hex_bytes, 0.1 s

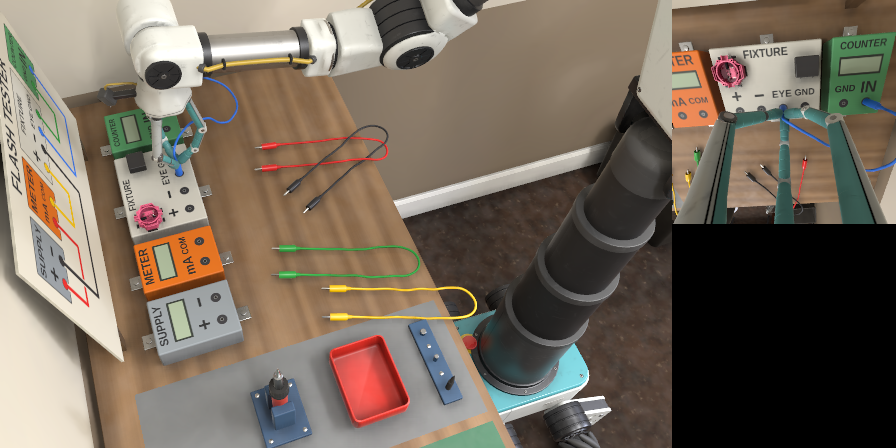R -234 899 716, -2 100 0, 25 1 97, 0, tips 0 -8 199, 6 3 199, -3 3 199. Base. Camera 981, 4 84 55, 100 -5 0

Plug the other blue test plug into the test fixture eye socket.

8117F679A800800800DDF80081D7F67DF7EA7EA8217F07EA800800800
